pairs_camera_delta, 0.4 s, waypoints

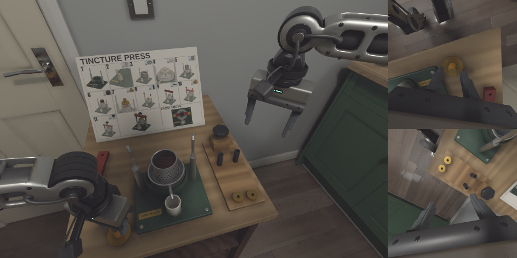R 174 -9 450, 0 73 68, -87 -34 37, 78. L -186 227 438, 0 73 68, -97 -17 19, 39. Base. Camera 1316, 0 -73 -68

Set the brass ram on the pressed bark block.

L: position x=+0 y=+10 z=+10 rotation rx=+0.1 ry=+0.0 rz=+0.0 | base forward=+0 left=+0 turn_left=+0.0
